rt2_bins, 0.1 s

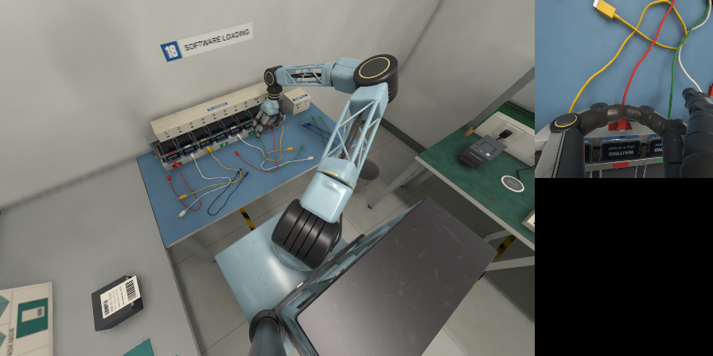R 664 -327 855, -11 16 -98, 3 99 16, 0, tips 0 -12 159, 30 103 172, 0 7 161, -30 101 173. Base. Camera -5 163 1631, 44 -30 -85, -57 -82 0

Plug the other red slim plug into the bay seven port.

0 130 128 127 126 128 129 255 128 128 128 128 128 128 128 127 127 128 128 128 128 128 128
